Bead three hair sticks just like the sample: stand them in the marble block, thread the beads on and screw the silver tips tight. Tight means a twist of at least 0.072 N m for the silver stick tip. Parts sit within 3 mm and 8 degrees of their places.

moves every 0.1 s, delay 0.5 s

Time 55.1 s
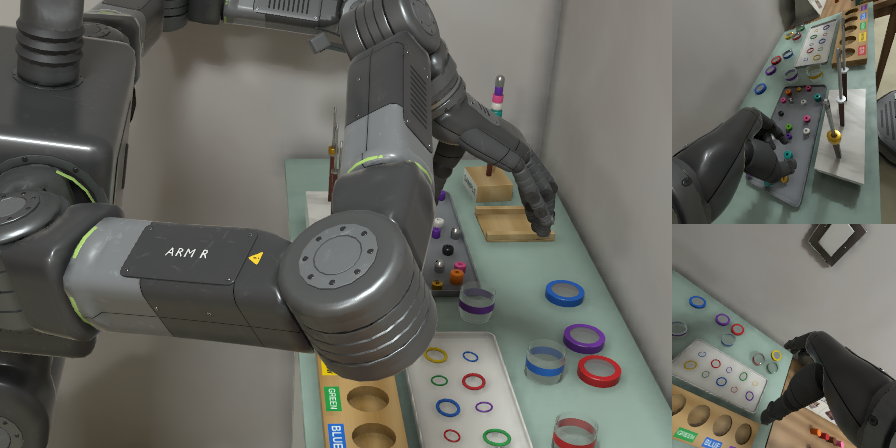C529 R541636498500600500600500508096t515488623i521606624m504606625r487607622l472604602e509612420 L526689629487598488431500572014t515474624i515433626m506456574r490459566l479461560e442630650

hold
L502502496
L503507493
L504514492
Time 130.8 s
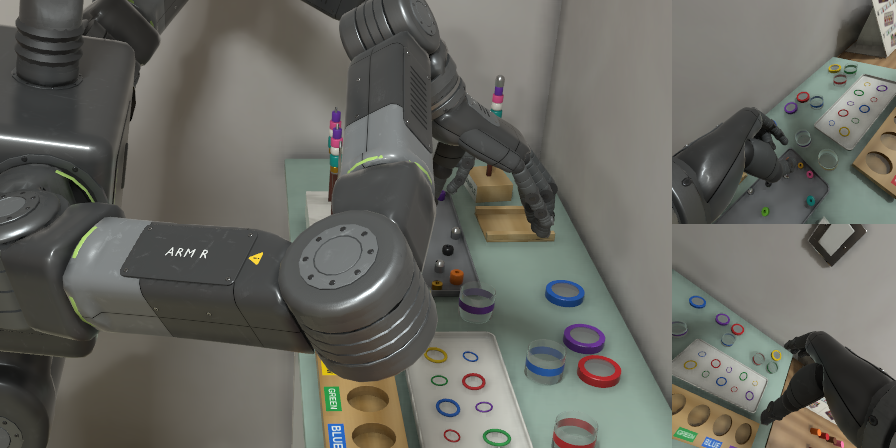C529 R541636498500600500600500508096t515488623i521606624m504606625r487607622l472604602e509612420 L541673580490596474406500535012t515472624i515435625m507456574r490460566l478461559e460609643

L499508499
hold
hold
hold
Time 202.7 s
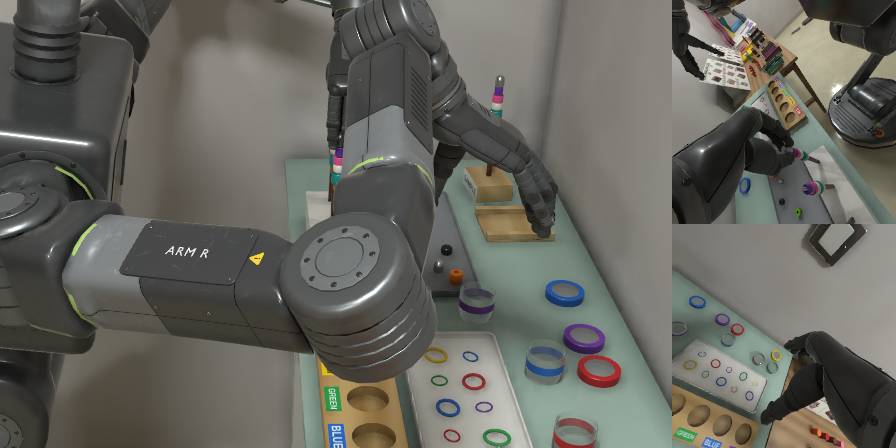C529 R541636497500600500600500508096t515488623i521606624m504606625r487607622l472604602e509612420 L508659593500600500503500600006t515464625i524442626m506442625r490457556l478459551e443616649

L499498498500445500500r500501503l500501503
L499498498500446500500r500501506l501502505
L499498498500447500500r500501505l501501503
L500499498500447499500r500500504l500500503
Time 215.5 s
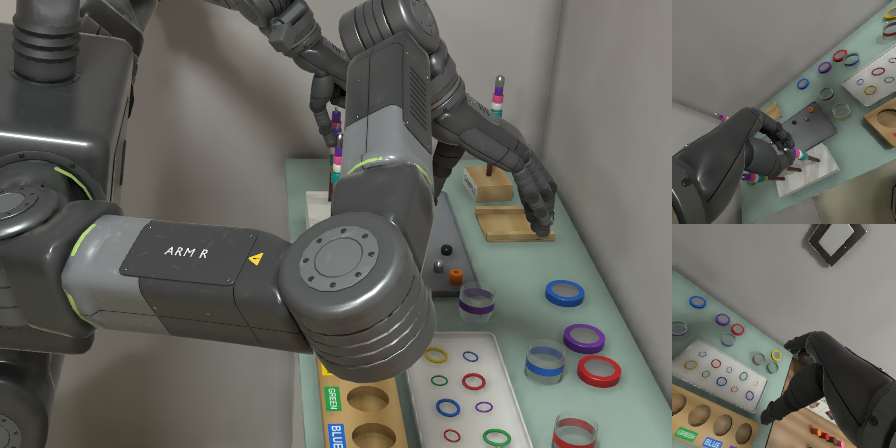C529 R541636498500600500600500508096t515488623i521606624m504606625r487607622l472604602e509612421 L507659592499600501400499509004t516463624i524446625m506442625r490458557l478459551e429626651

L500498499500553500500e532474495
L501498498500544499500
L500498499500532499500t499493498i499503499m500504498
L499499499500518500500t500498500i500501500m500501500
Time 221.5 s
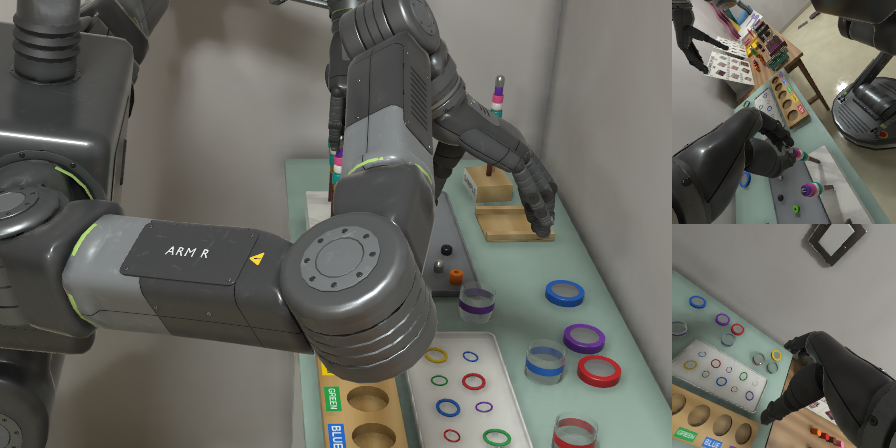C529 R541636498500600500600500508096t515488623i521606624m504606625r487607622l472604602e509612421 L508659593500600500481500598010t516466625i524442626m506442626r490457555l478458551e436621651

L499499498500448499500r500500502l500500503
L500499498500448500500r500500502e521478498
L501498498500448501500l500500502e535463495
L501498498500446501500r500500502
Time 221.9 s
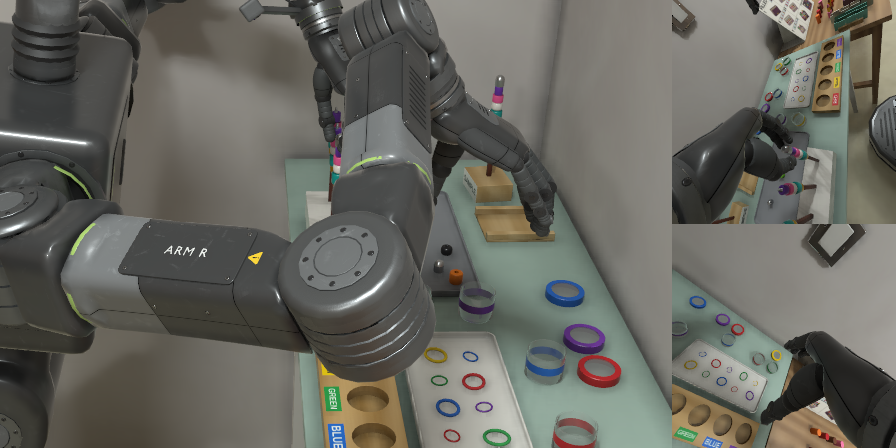C529 R541636498500600500600500508096t515488623i521606624m504606625r487607622l472604602e509612420 L507659592499600501421499561019t516470625i524436626m506436626r490460560l478461555e427627651

L500499499501445500500e553448481
L500499499501443500500r500500501
L499499499501443501500e557453466
L499500499501442501500
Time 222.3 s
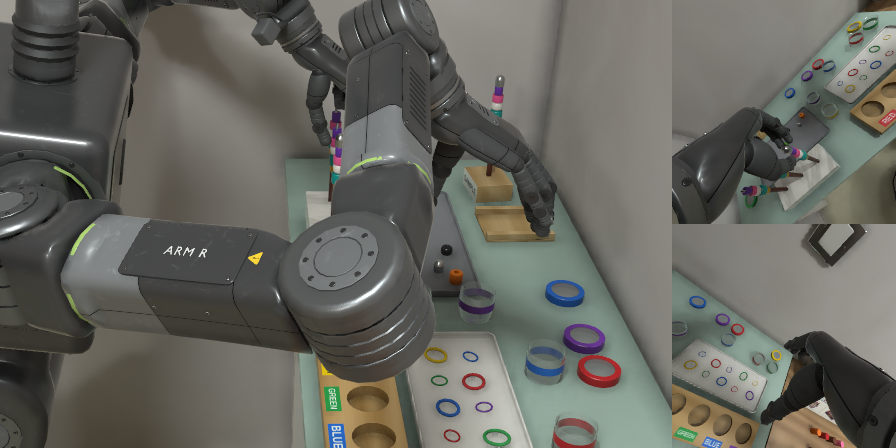C529 R541635498500600500600500508096t515488623i521606624m504606625r487607622l472604602e509612420 L507659592499600500400499495019t515470625i524436626m506436626r490460564l478461558e434620651

L499499499501449501500t500494500i499507500m501506500e542473467
L499499499501459501500
L498499499500473501500t500494500i500507499m500507499e516485482
L498499499500486501500i500507499m500507499
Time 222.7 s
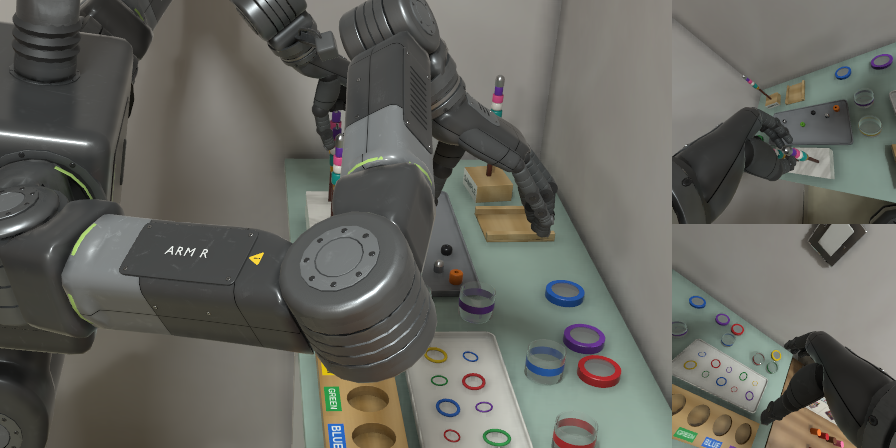C529 R541636498500600500600500508096t515488623i521606624m504606625r487607622l472604602e509612421 L508659592500600499430499429019t515470625i524436626m506436626r490460565l478461559e455602642

L499499500t500497499i500502499m500502499
Lt500492497i499503499m500503498r500500499l500500499
Lt501487495i499504498m499504497r500500497l501500497
Lt501487496i499505498m499506497
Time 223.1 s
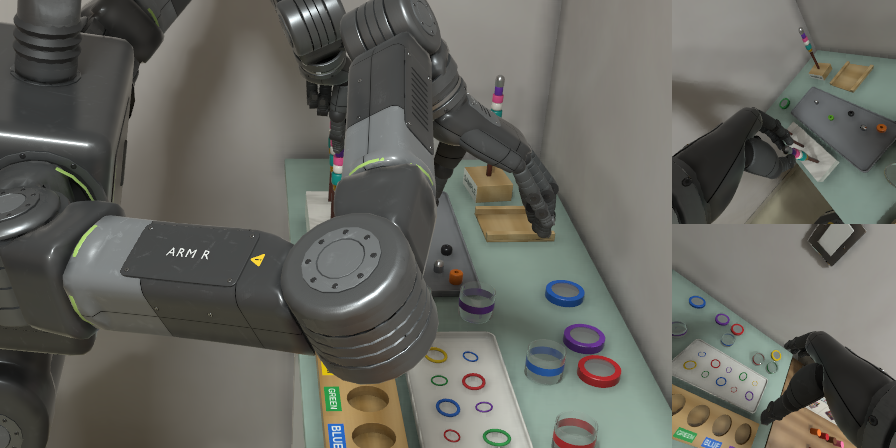C529 R541636497500600500600500508096t515488623i521606624m504606625r487607622l472604602e509612421 L508659592500600500486500401009t515466625i523442626m507441626r490460566l478461559e468594633

Li499506498r500500497l501499497
Lr500500497
L499498499500506500500i498506498l500500498
L499499499500516500500r500500497l500500498
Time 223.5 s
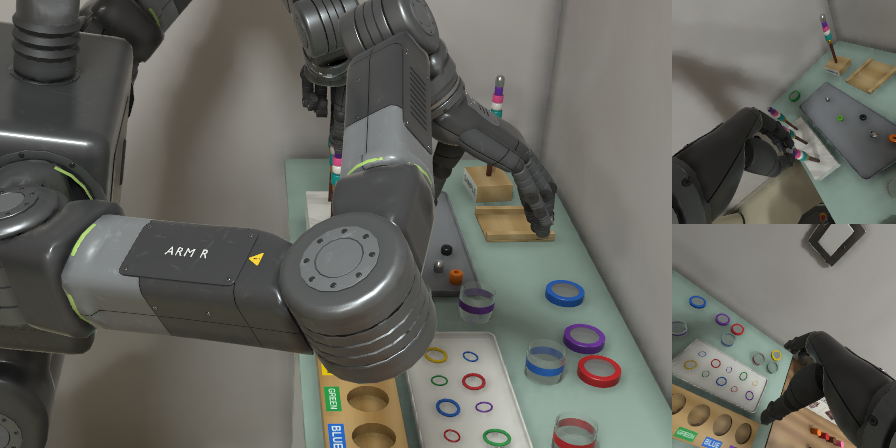C529 R541636497500600500600500508096t515488623i521606624m504606625r487607622l472604602e509612421 L508659592500600500493500400006t515465624i524444626m507443626r490460565l478461559e468592632

L499499499500531500500
L498499500500544500500r500499497l500499498
L498499500500553499500e455527534
L498499501499556499500
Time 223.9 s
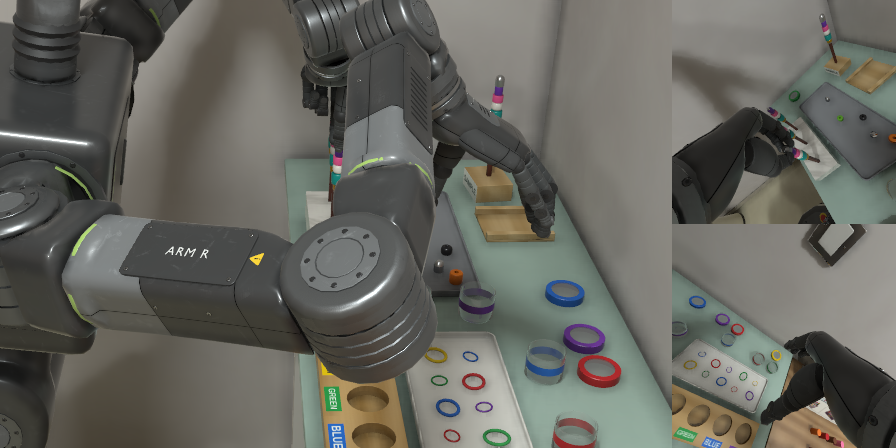C529 R541636497500600500600500508096t515488623i521606624m504606625r487607622l472604602e509612420 L508659592500600500493500400005t515463624i524444625m506443625r491460561l479460555e468592632

L499498500499557500500r499499499l500499498
L499498500500555500500
L499499500500554499500
L498499500500553499500r500498499
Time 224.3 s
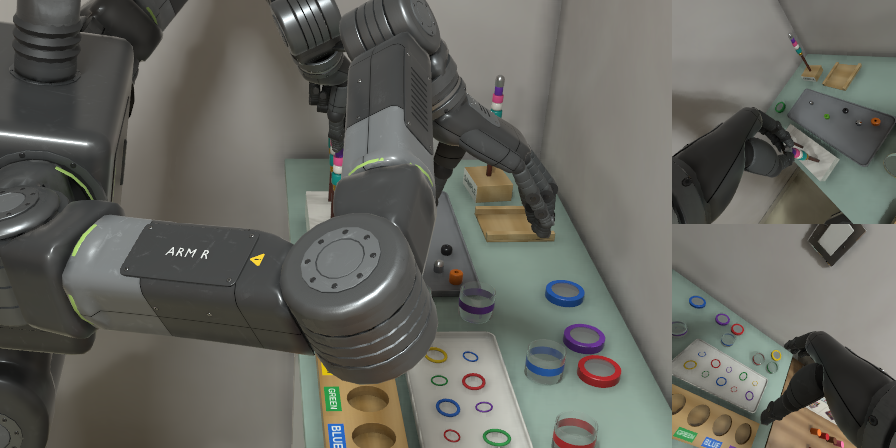C529 R541636497500600500600500508096t515488623i521606624m504606625r487607622l472604602e509612420 L508659592499600500450499414005t515464624i524444626m506443625r491460558l479459553e457599640

L499499500499553499500
L499498500499552499500
L500498500499552500500
L500498499499553500500
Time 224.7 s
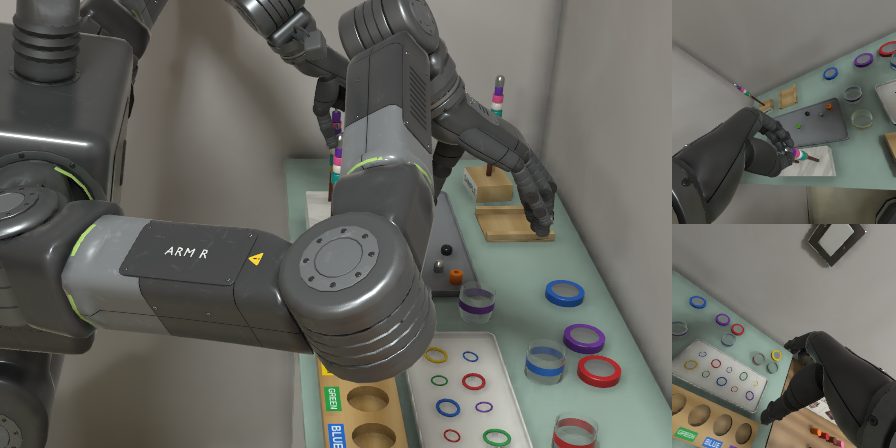C529 R541636498500600500600500508096t515488623i521606624m504606625r487607622l472604602e509612421 L507659592498600500404499472005t515464624i524444626m506443625r490459556l478458551e436618650

L500499499499555500500
L500498499499555499500
L500498499500555499500e532475495
L501498499500547499500
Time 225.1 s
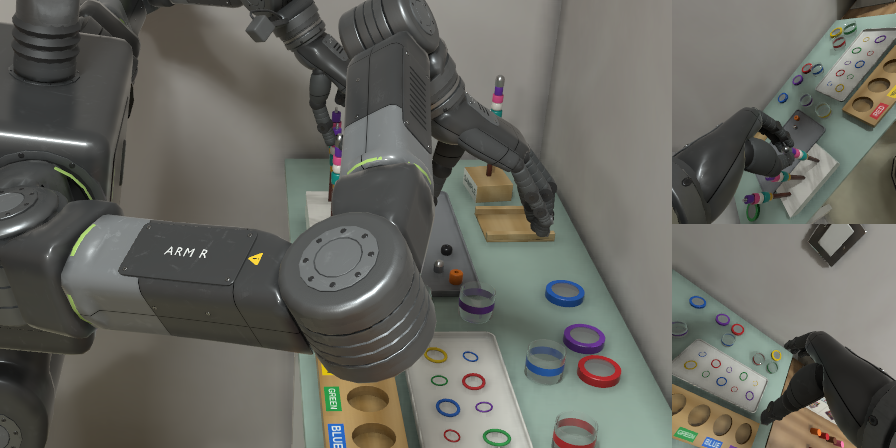C529 R541636498500600500600500508096t515488623i521606624m504606625r487607622l472604602e509612421 L507659592500600501409499541005t515464624i524444626m506443625r490457556l478458550e427628651

L500498499500536500500t501491497i499506498m500504499
L499499499500522500500t500497499i500502499m500501499
Lt500501500i500499500m500499500
L499499499500493500500t500501500m500499500
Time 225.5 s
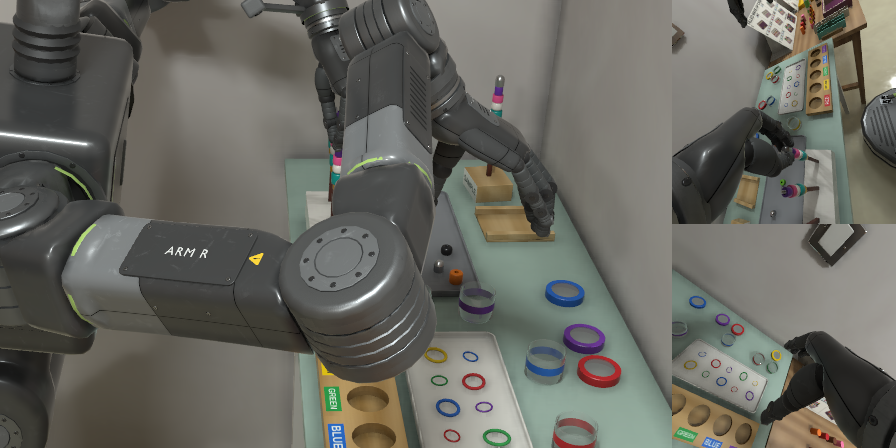C529 R541636498500600500600500508096t515488623i521606624m504606625r487607622l472604602e509612420 L507659592500600500461500592005t515464624i524444626m506443625r490457556l478458550e435622651

L499499499500479500500t500501500i499498500m500498500
L498499500500463500500t500502500i500498500m500497500
L498498499500452500500t500505500i500494500m500495500r500500501l500500501
L498498499500446500500t500504500r500502504l500502503
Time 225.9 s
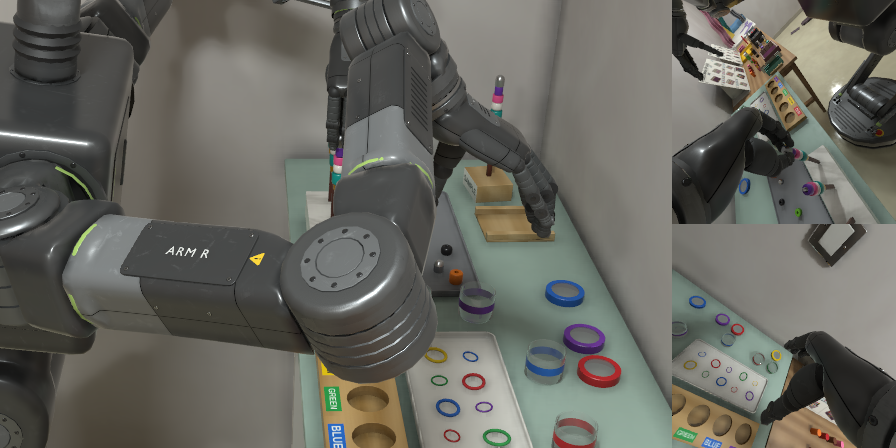C529 R541636497500600500600500508096t515488623i521606624m504606625r487607622l472604602e509612420 L508659592500600500503500600006t515464624i524443625m506443625r490457556l478458550e443617649

L499498498500445500500r500501503l501503504
L499498498500447500500r500502506l500501504
L500498498500447500500r500501505l500500503
L500499498500447500500r500500504l500500502
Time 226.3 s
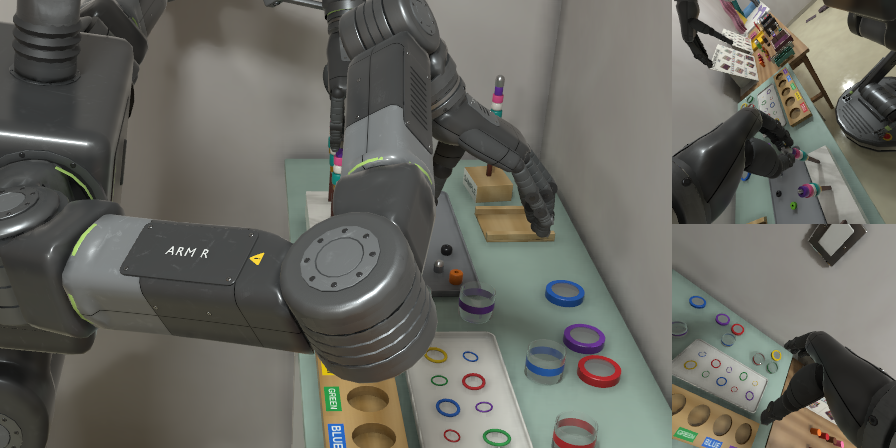C529 R541636498500600500600500508096t515488623i521606624m504606625r487607622l472604602e509612421 L507659593500600500471500596011t515467624i524441626m506440625r490457556l478458550e434623651

L500499498500448500500m501500500r500500502l500500502
Re501500500 L500499498500447500500r500500502e531468496
L501498498500447501500l500500502
L500498499501445500500r500500502
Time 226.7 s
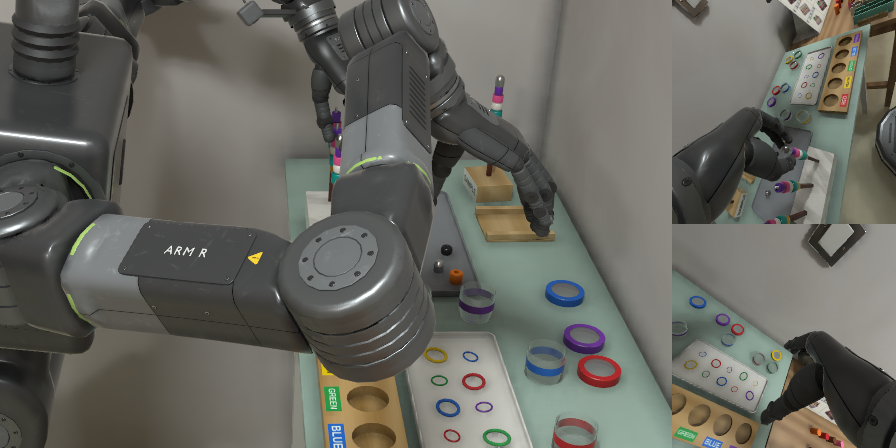C529 R541636498500600500600500508096t515488623i521606624m504606625r487607622l472604602e509612420 L507659592499600500414499551018t515470624i524436626m506437626r490459561l478460555e427628651

L499499498501444501500
L500499498501443500500l501500501e559452469
L500499499501443501500
L499499499501447501500t500495500i500505500m500505500e544466465
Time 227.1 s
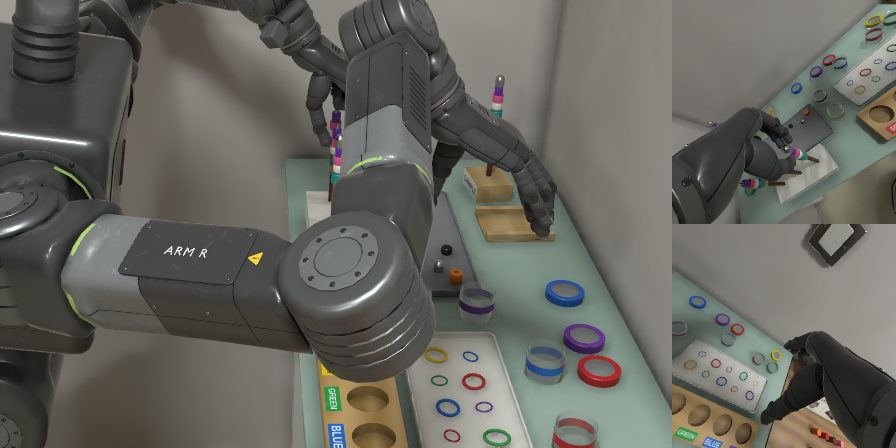C529 R541636498500600500600500508096t515488623i521606624m504606625r487607622l472604602e509612421 L507659592499600499401499483019t515470624i524436626m507437626r490460565l478460557e437617650

L499499499501457501500i500506500m500506500e530472470
L499499499501469501500t500495500i500506500m500506500
L499498500500484501500t500495500i500506500m500506500
Lt500500499i500507500m500501500
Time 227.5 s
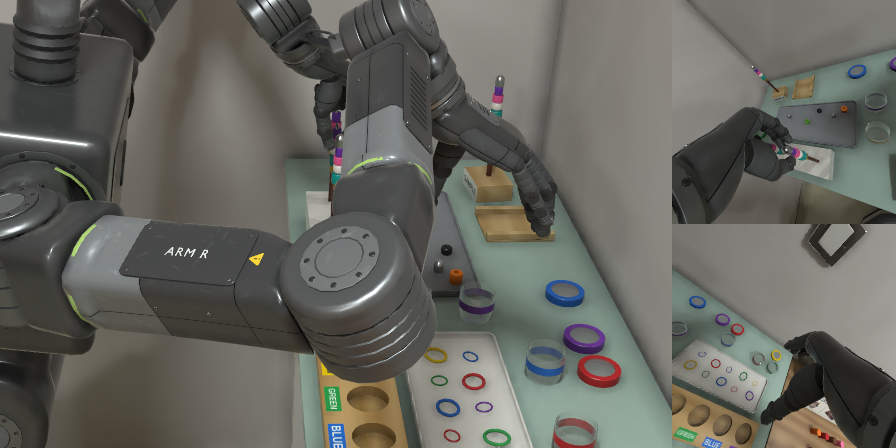C529 R541636498500600500600500508096t515488623i521606624m504606625r487607622l472604602e509612421 L508659592501600499440500420019t515470624i524436626m507437626r490460566l479460559e459600640

L499499500t500497499i499502499m499503499
Lt501491497i499502498m499504497r500500498l500500499
Lt501488497i499502498m499505497r500500497l500500497
Lt501490497m500504498
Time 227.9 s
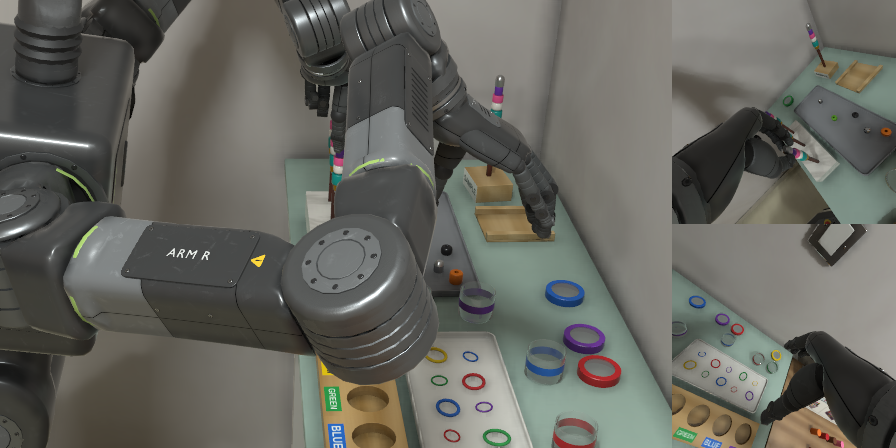C529 R541636497500600500600500508096t515488623i521606624m504606625r487607622l472604602e509612421 L508659592500600500489500401009t515466625i524442626m507442626r490460566l479460559e468592632

Li499504499r500500497l501500498
L499499499500504500500t501491497i499505498m500505497r500500497l501499498
L499499499500514500500m500506497l501499498e492500505
L499499500500527500500r500500497l500500498
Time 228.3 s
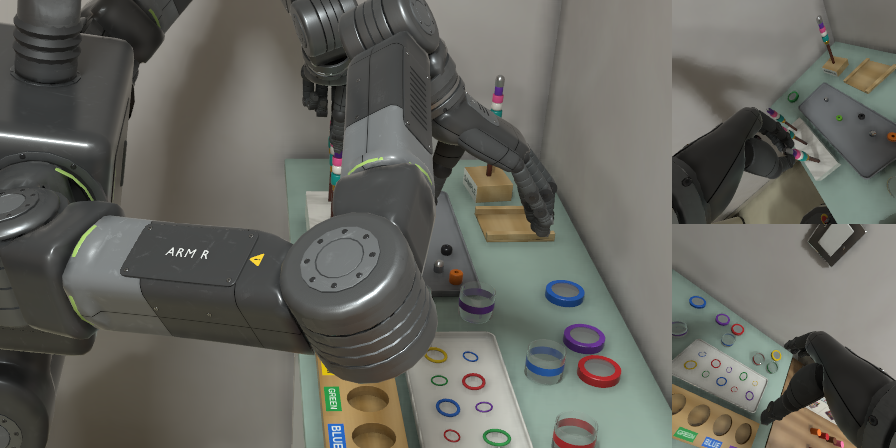C529 R541636498500600500600500508096t515488623i521606624m504606625r487607622l472604602e509612421 L508659592500600500491500400007t515466624i524444626m506443626r490459565l479460559e468593632

L498498500500541499500t501490497m500505498l500500498
L498498500500552499500r500500497l500500498
L498499500500556499500t500488496i499505498m499505498l500499498e449538535
L499499501500556500500t499487496i498507498m499506498r499499498
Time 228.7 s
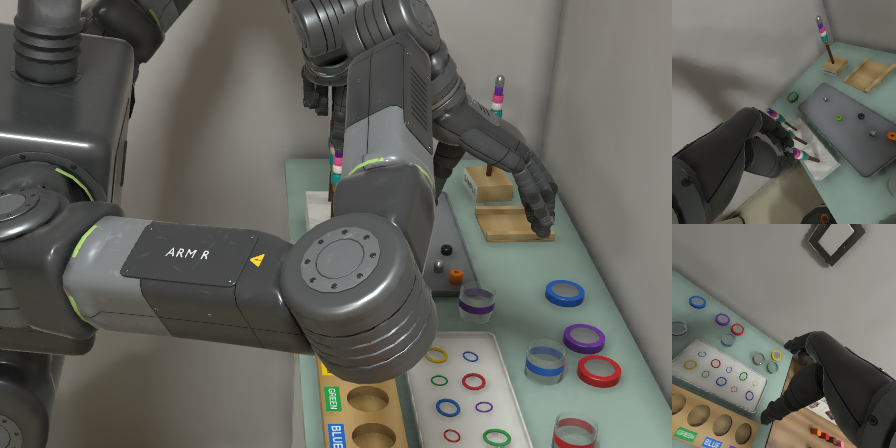C529 R541636497500600500600500508096t515488623i521606624m504606625r487607622l472604602e509612421 L508659592499600500487500401006t515465624i524444625m506443625r490460562l479460555e467593633

L499498500500556500500l500499499
L499498500500555499500r500499499l500499499
L498499500500553499500t498488496r500499499
L499499500499553500500
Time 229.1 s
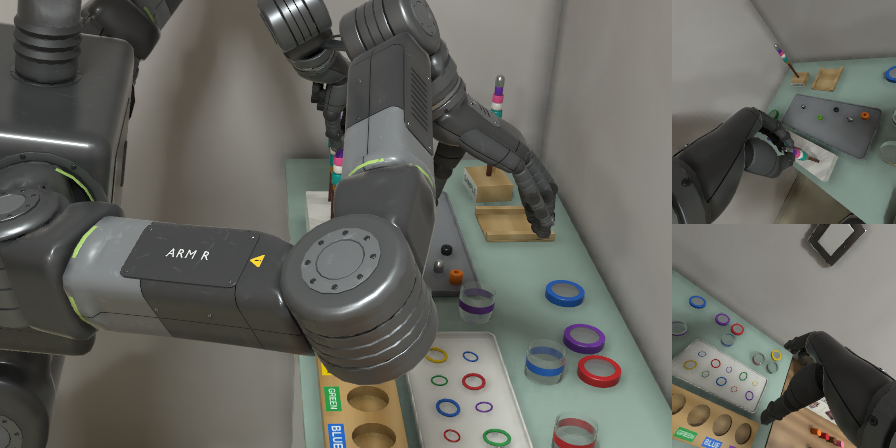C529 R541636497500600500600500508096t515488623i521606624m504606625r487607622l472604602e509612421 L508659592499600500443499418005t516464624i524444625m507444625r491460559l479460553e457598640

L499499499499552500500
L500499499499552500500r500499499
L500499499499553500500
L500499500500555500500
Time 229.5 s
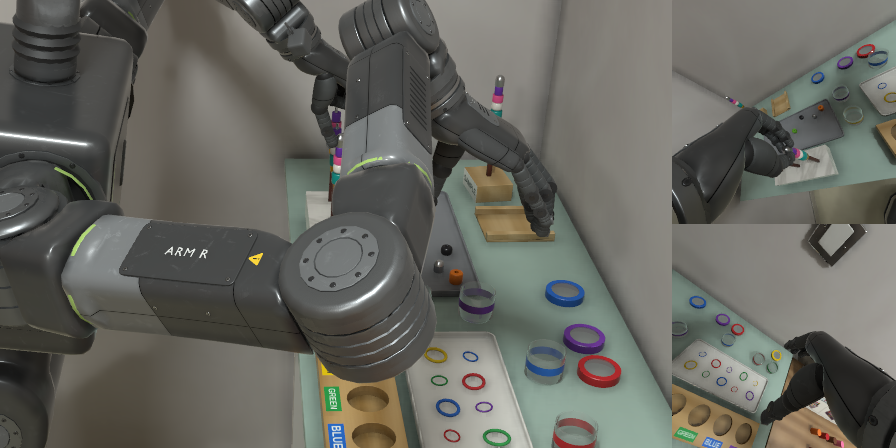C529 R541636498500600500600500508096t515488623i521606624m504606625r487607622l472604602e509612421 L507659592499600501401499489004t517463624i524444626m506445625r490459557l478458551e432622651

L500499500500555499500
L500499499500556499500t497488496i499508497e530476496
L500498499499549500500
L500498499499540500500t497489496i499507497m500504498
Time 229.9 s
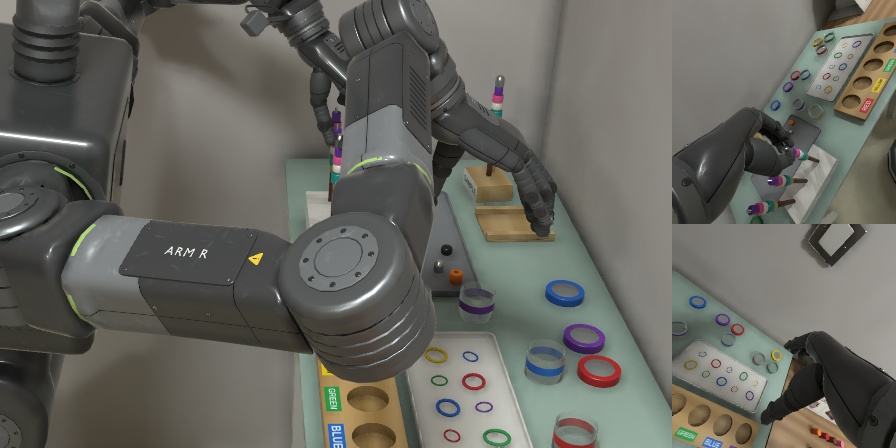C529 R541636498500600500600500508096t515488623i521606624m504606625r487607622l472604602e509612421 L507659592499600501417499555004t517463624i523444626m506445625r490458556l478458551e428627651

L499499499500525500500t498495498i499503499m500502499
L499498499500512500500t500501500i499500500m500499500
L499498499500496500500i499499500m500498500
L499499499500482500500t499502500i500498500m500497500
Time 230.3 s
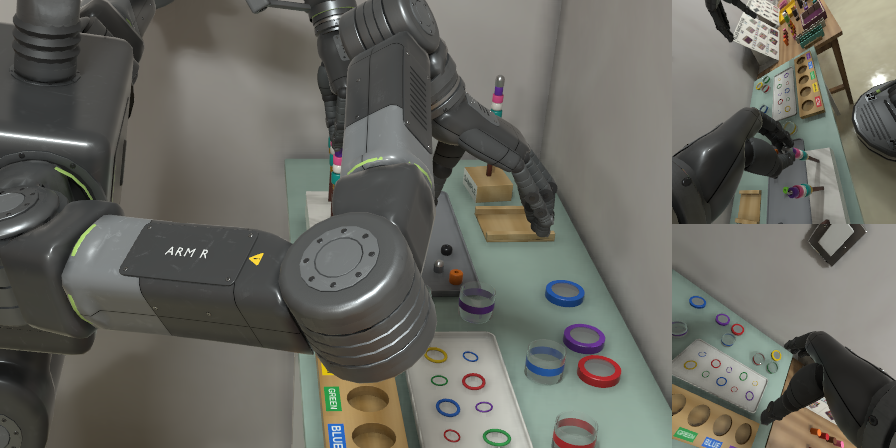C529 R541636498500600500600500508096t515488623i521606624m504606625r487607622l472604602e509612420 L507659592500600501476499597004t517464624i524444626m506445625r490457556l478458551e438619650

L498499499501466500500t499502500i500498500m500497500
L498499499501452500500t499504500i500496500m500496500
L498498499500445500500t499504500i500495500m500494500r500500503l501502502
L499498498500445499500r500501504l500501503
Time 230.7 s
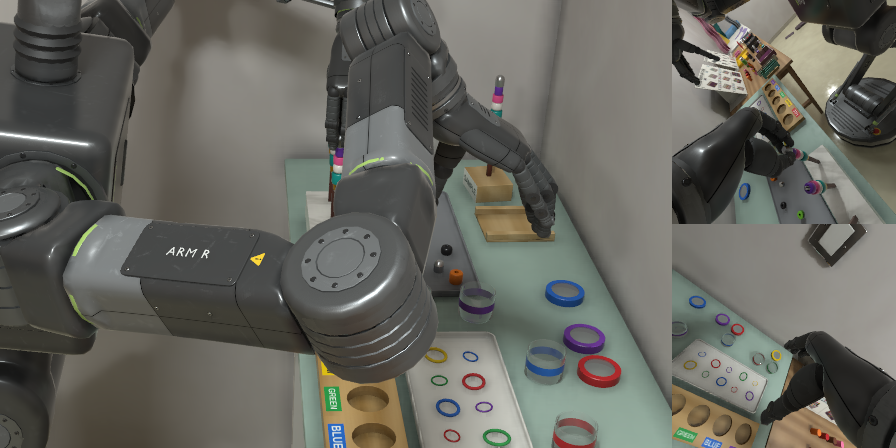C529 R541636498500600500600500508096t515488623i521606624m504606625r487607622l472604602e509612421 L508659593500600500505500600006t518465624i524442626m505445625r490457556l478458551e443617649

L499498498500446499500t499501500m501497500r500502507l500502506
L499499498500446500500r500501504l500501504
L499499498500447500500t499500500r500500503
L500499498500446500500r500500502l500500502
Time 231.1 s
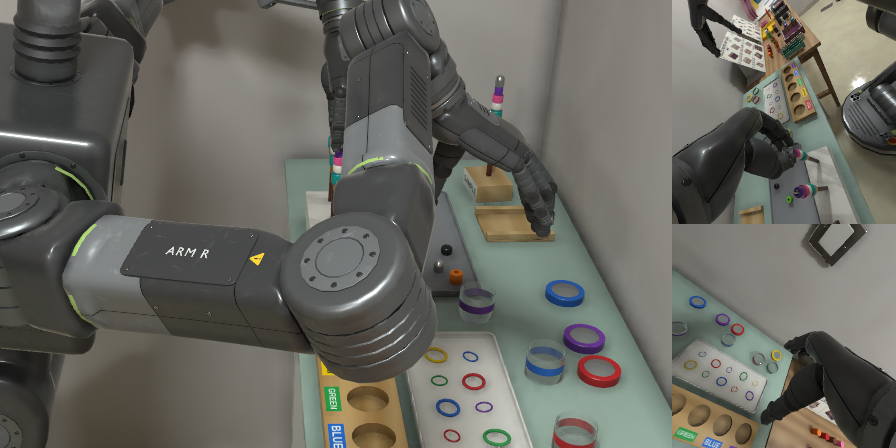C529 R541636498500600500600500508096t515488623i521606624m504606625r487607622l472604602e509612421 L507659593499600501457499590013t517468624i524439626m506440625r490457556l478458551e431625651

Re501500500 L500499498500446500500r500501503e530468496
L501499498500445501500r500500502l500500502
L501498499501444500500r500500502
L500499498501443501500
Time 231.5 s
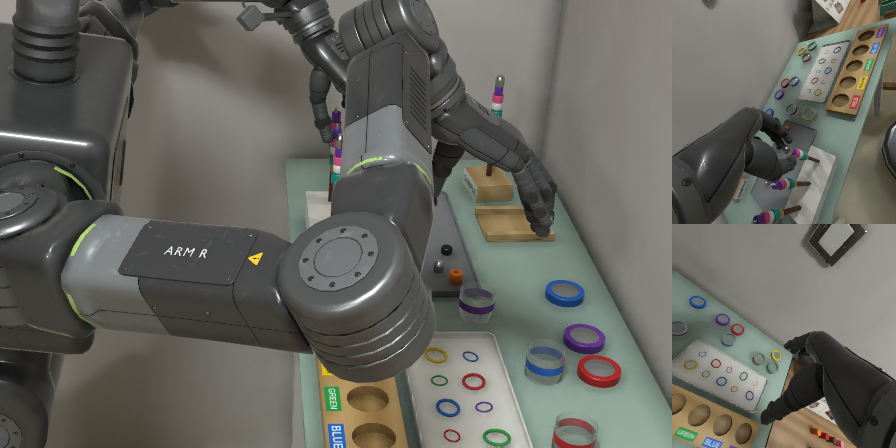C529 R541636498500600500600500508096t515488623i521606624m504606625r487607622l472604602e509612420 L507659592499600500407499538019t516470624i524436626m506436625r490459563l478460557e428627651

L500499499501441500500e560450468
L500499499501440501500l501501501
L499499499501442501500t500498500i500504499m500502500e548467464
L499500498500452501500t500495500i500506499m500505500e532473469
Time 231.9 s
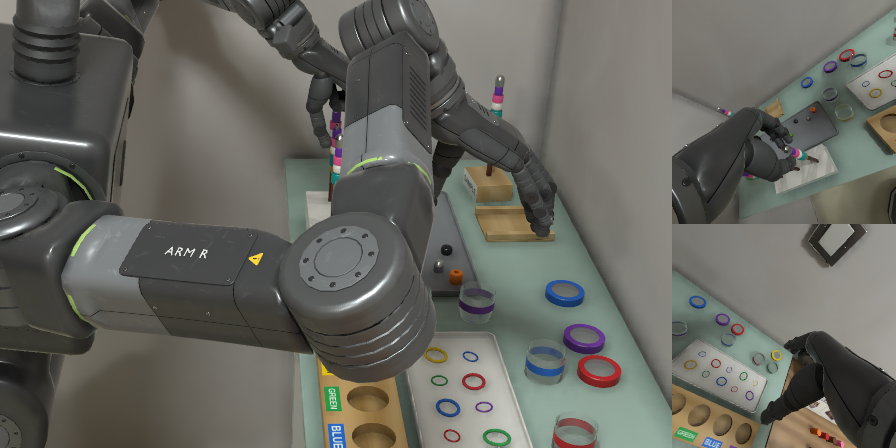C529 R541636498500600500600500508096t515488623i521606624m504606625r487607622l472604602e509612421 L507659592499600499406499467019t515470624i524436626m506436625r490460565l478460559e442613649

L499499499500464501500i500506500
L499498500500479501500t500496500i500504500m500505500e510487485
Lt500496500i500505500m500505500
Lt499500500i500505500m499500500
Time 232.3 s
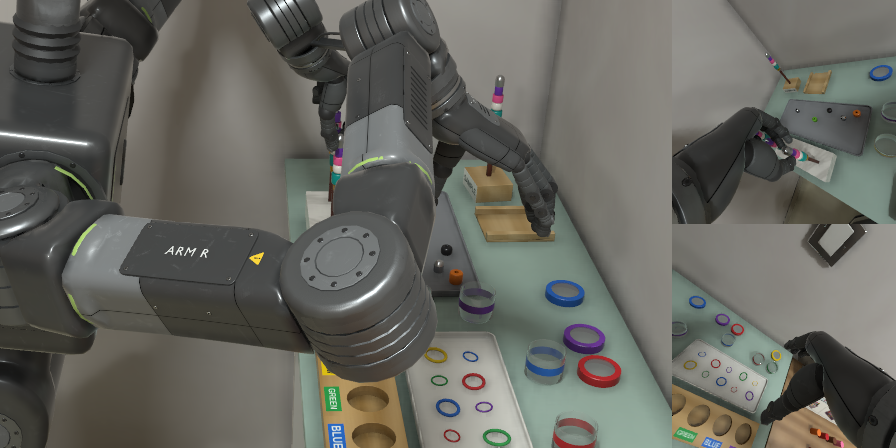C529 R541636497500600500600500508096t515488623i521606624m504606625r487607622l472604602e509612421 L508659592500600499457500410019t515470624i524436626m506436625r490460566l479461560e464597637

Li500505500m500499500
Lt500494498i499501499m500503498r500500499
L499499499t501489497i499502498m500506498r500500497l500499498
L499499499500507500500t501488497i499503498m500507498l501500497
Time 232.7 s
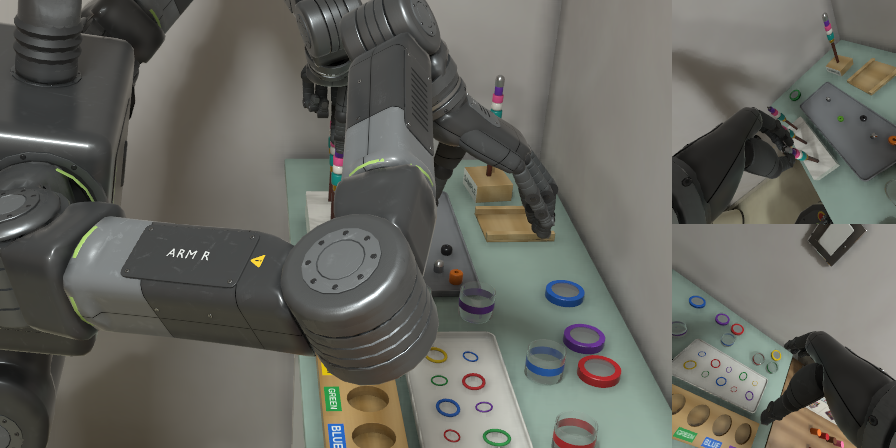C529 R541636497500600500600500508096t515488623i521606624m504606625r487607622l472604602e509612421 L508659592500600499498499400009t515466624i524442625m507441625r490460566l479461560e468592631

L499499499500517500500r500500497l501500497
L498499500500532499500t500491497m499507497r500500497l501500497
L498499500500545499500
L498499500500554499500t500490497i499504499m499507497r500500497l500500498e458526532
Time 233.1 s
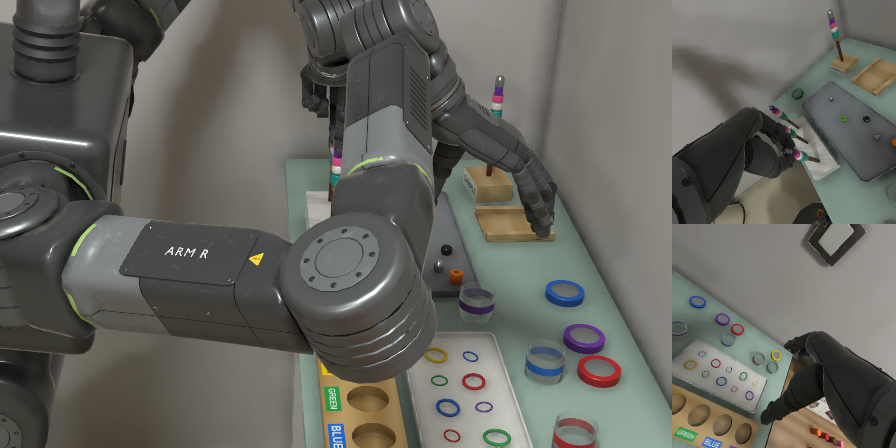C529 R541636497500600500600500508096t515488623i521606624m504606625r487607622l472604602e509612421 L508659592499600499499499400007t515465624i524446625m506442625r490460566l479461560e469591630

L498499500500557500500t499488496m500507497l500500498
L499499500500557500500t498487495i498507497r499500497l500500498
L499499500500557500500t496488496l500499498
L499499500500556499500t498488496i498506498r500499498l500499498
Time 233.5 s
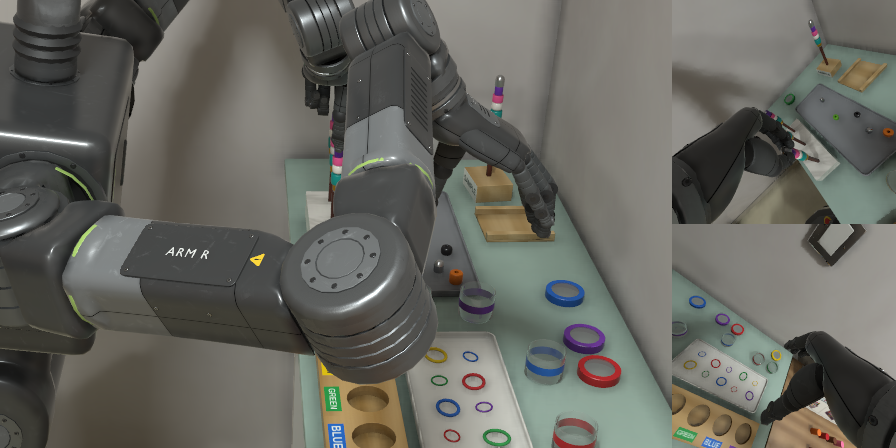C529 R541636497500600500600500508096t515488623i521606624m504606625r487607622l472604602e509612420 L508659592499600500470499405005t516464624i524446625m506442626r491460562l480461556e462595636

L499498500499554499500i498506498r500499498
L499499500499553499500
L499498500499553499500t494489496i498508497r500499499l500499499
L499498500499553499500
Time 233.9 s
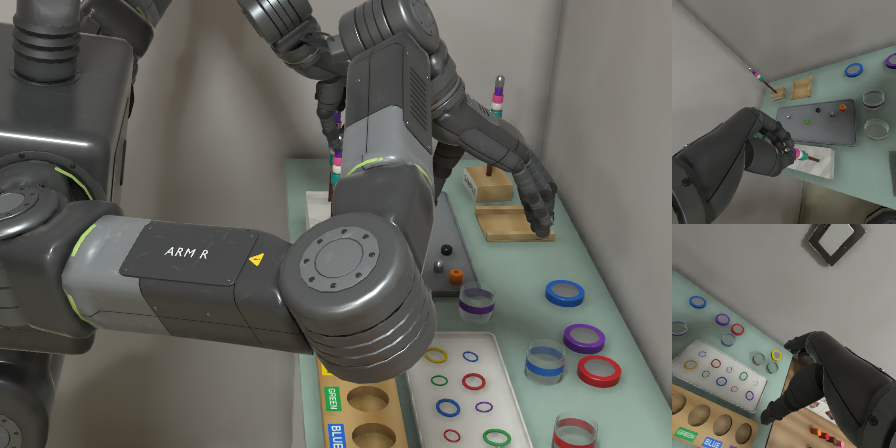C529 R541636498500600500600500508096t515488623i521606624m504606625r487607622l472604602e509612421 L507659592498600500413499451003t519463624i524445625m506445625r490460559l479461553e442611648

L500498500499553500500t491491496r500498499
L500498499499554500500
L500498499499556500500
L500498499499554500500e531475495
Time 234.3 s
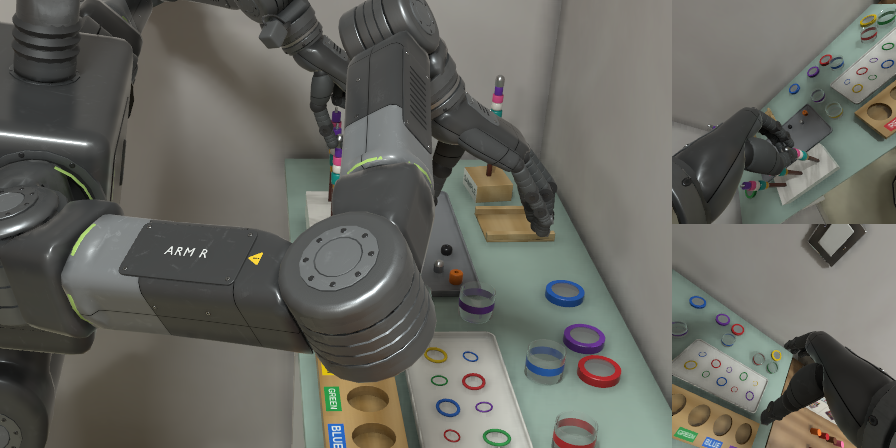C529 R541636498500600500600500508096t515488623i521606624m504606625r487607622l472604602e509612421 L507659592499600501402499522001t523461624i523444626m506446624r490459557l479460552e428627651

L500498499500545500500
L500498499500533500500t490490497l500499500
L499498499500519500500
hold
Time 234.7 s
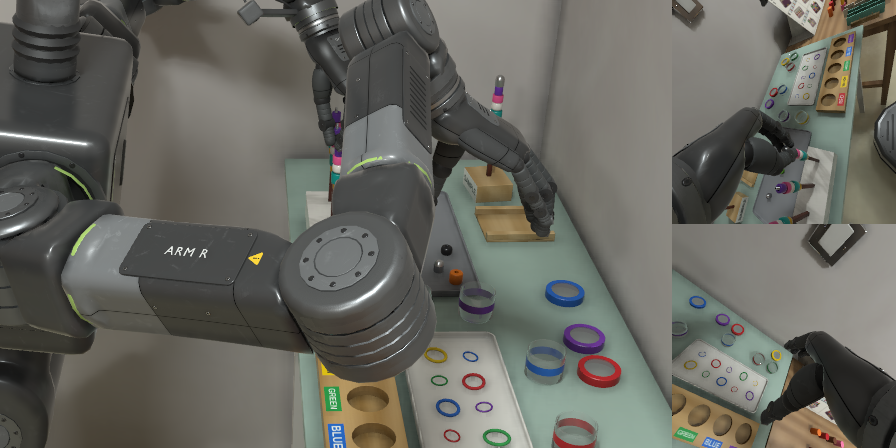C529 R541636498500600500600500508096t515488623i521606624m504606625r487607622l472604602e509612421 L507659593500600501434499575001t523461623i523445625m506446624r490457556l478459551e429626651

Lt491489496i499505498r499500500
hold
hold
L500499499500493500500t491492496i500504498m500505498
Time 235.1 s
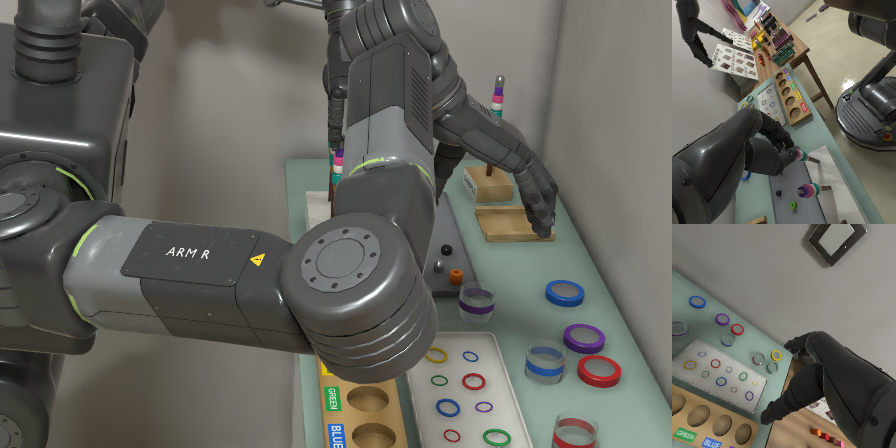C529 R541636497500600500600500508096t515488623i521606624m504606625r487607622l472604602e509612421 L508659592500600500490500599001t523461623i523445625m506446624r490457556l478458551e440618650

L499499499500482500500t491494498i500503499m500504499
L499498499500480500500t492495498i500502500m500503499
L499498499500488500500t493495498i500501500l500501501
Lt495495498r500500501l501501501
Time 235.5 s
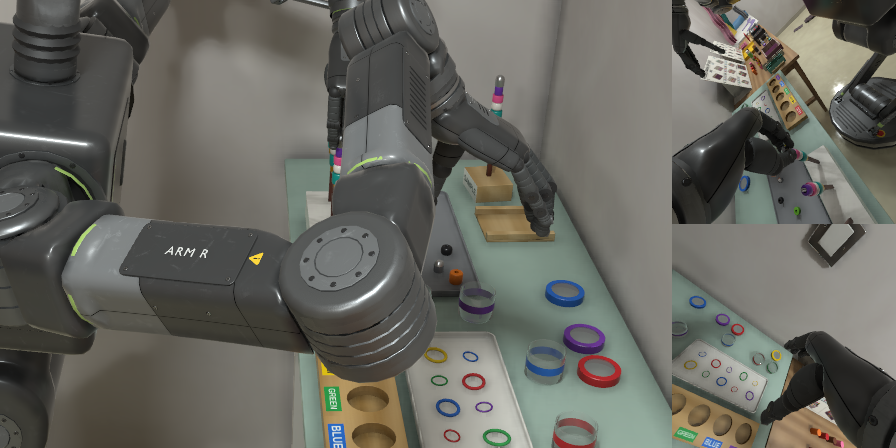C529 R541636498500600500600500508096t515488623i521606624m504606625r487607622l472604602e509612421 L508659592500600500497500600002t520462624i523445625m506444625r490457556l478458551e441617650

Li500500499r500501502
Lt495496499i500499500m501503499l501501501
L499499499r500501502l500501502
Lt496496499
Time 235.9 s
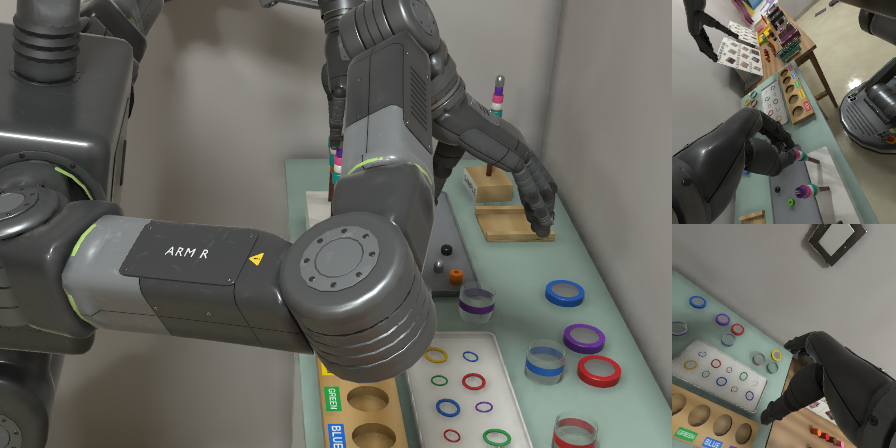C529 R541636498500600500600500508096t515488623i521606624m504606625r487607622l472604602e509612421 L508659593500600500476500597004t518463624i524446625m506443626r490457556l478458551e437620651

L498499499500499500500m500503498
L497499499t497497499m500502499
Lt499499500m500501500
Lt500501500i500499500m500500501
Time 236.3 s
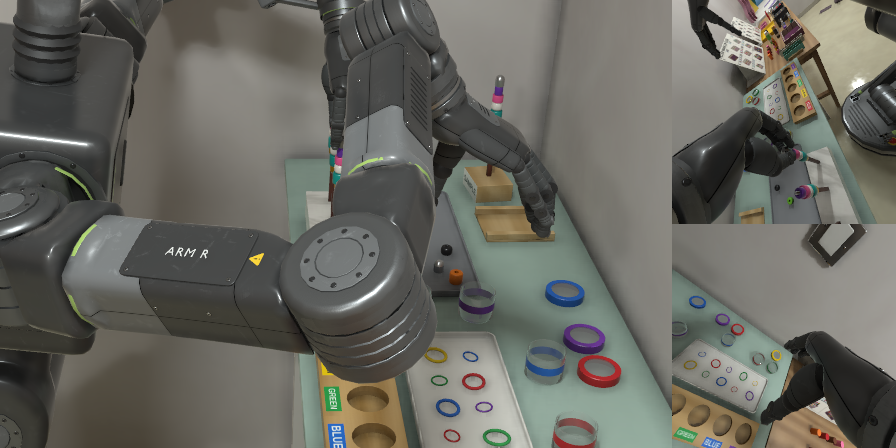C529 R541636498500600500600500508096t515488623i521606624m504606625r487607622l472604602e509612421 L508659592500600500476500597005t518464624i524445625m506443626r490458558l478460553e437620651

Lt500502500i500498500m500499500
L499499498500501500500t499502500i500497500m500498500
Lt499502500i500497500m500497499
Lt499506499i500493500m500493499r500500501l500500501
